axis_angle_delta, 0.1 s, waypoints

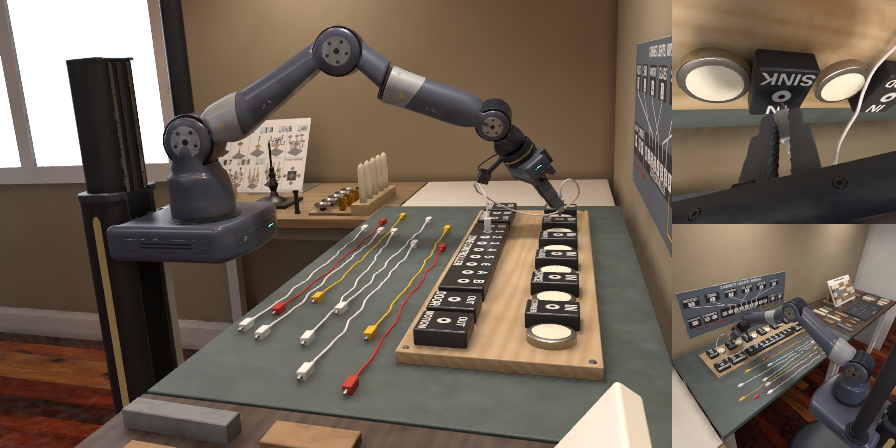R 794 176 901, 51 28 -81, -47 88 1, 12. Base. Camera 815 -1194 1187, -34 91 -22, 94 33 -7

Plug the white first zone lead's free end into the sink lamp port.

position: -0.1 0.1 -0.6; rotation: -0.97 0.22 0.03 0.5; gripper: 0.0
base: 0.1 0.1 0.0
